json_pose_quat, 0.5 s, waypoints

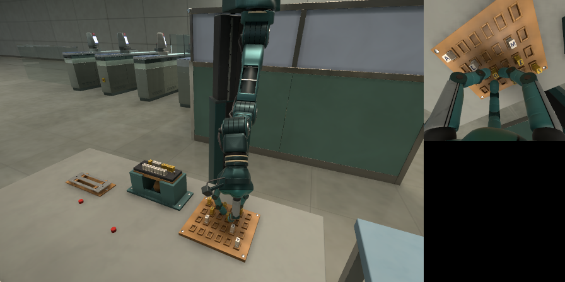R 531 -287 41, -5 -5 -100, -97 24 3, 18, tips 0 -17 152, 15 9 153, -15 9 152. Base. Camera 938 -493 486, -85 30 -43, 33 94 2
{"arm": {"position": [0.531, -0.287, 0.041], "rotation": [0.032, 0.616, -0.787, 0.003], "gripper": 0.018, "thumb": [0.000, -0.017, 0.152], "index": [0.015, 0.009, 0.153], "middle": [-0.015, 0.009, 0.152]}, "base": [0.000, 0.000, 0.000]}

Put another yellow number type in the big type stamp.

{"arm": {"rotation": [0.032, 0.616, -0.787, 0.004], "gripper": 0.000, "thumb": [0.000, -0.013, 0.152], "index": [0.009, 0.005, 0.152], "middle": [-0.008, 0.005, 0.153]}}
